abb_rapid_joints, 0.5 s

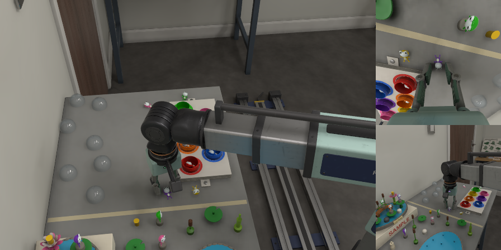R joints 64 84 79 81 0 -84 51, 318 -555 19, 0 0 -100, 90 -43 0, 32. Torso joints 624. Base. Camera 720 -101 861, -51 -48 -72, -68 73 0
MoveAbsJ [64.2,83.7,78.8,81.4,0.1,-83.9,51.1], vmax, fine, tool0;
g_MoveTo 32.1;
Set_torso [624.5];
Set_base [0.0,0.0,0.0];

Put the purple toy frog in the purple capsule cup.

g_MoveTo 10.0;
Set_base [0.2,0.2,0.0];
